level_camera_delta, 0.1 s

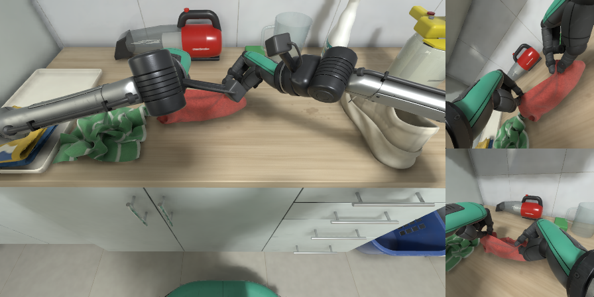R 7 299 393, -68 73 7, -14 -23 96, 0, tips 5 45 121, 18 51 125, 7 45 63, -10 43 56, -22 42 51. L -96 297 391, -19 90 38, -3 39 -92, 0, tips 5 -45 121, 18 -51 124, 7 -45 63, -10 -43 56, -22 -41 51. Base. Head 0 46. Camera 1294, 0 80 61, 100 0 0

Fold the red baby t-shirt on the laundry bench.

R505471516497500500500t512509498i501486494m500499501r500500500l501499501 L504472515497501500500t511490497i502512495m500501501r500500500l500500500 B500500500
